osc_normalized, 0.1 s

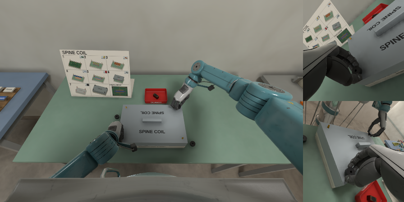R 484 -151 108, -1 0 -100, -55 83 0, 19, tips 15 29 124, 24 64 126, 6 63 126. L 308 146 108, 0 0 -100, -98 -19 0, 19, tips 15 -30 124, 24 -65 125, 6 -63 125. Base. Head 0 53. Camera 101 0 668, 60 0 -80, 0 -100 0

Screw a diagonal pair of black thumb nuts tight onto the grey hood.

[0.000, 0.000, 0.000, 0.001, 0.000, -0.097, 0.91, 0.000, 0.000, 0.000, 0.000, 0.000, 0.000, 0.000, 0.000, 0.000, 0.000, 0.000, 0.000, 0.000, 0.000, -0.084, 0.90, 0.000, 0.000, 0.000, 0.000, 0.000, 0.000, 0.000, 0.000, 0.000, 0.000, 0.000, 0.000, 0.000, 0.000]
